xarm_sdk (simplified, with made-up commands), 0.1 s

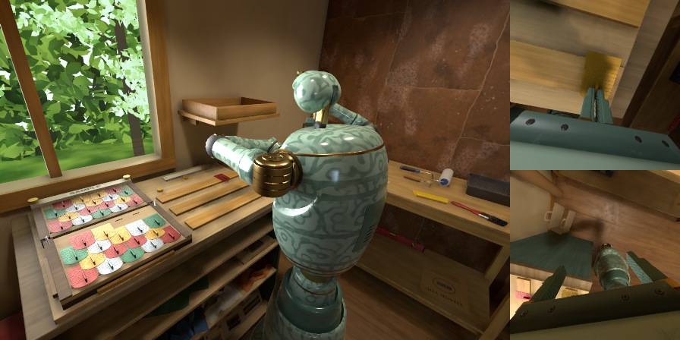R 337 -432 240, 0 1 -100, -86 -50 -1, 110. L 354 -97 47, 0 0 -100, 1 -100 0, 5. Base. Camera -266 687 567, 62 -68 -40, -72 -69 6
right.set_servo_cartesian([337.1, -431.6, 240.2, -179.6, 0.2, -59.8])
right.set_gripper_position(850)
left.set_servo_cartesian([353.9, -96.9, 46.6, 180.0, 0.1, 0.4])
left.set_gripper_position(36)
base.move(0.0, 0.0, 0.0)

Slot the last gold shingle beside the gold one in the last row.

right.set_servo_cartesian([337.1, -431.4, 240.3, -179.6, 0.2, -59.8])
left.set_servo_cartesian([353.7, -96.8, 46.5, 179.9, 0.1, 0.4])
left.set_gripper_position(0)
base.move(-0.2, 0.2, 0.0)
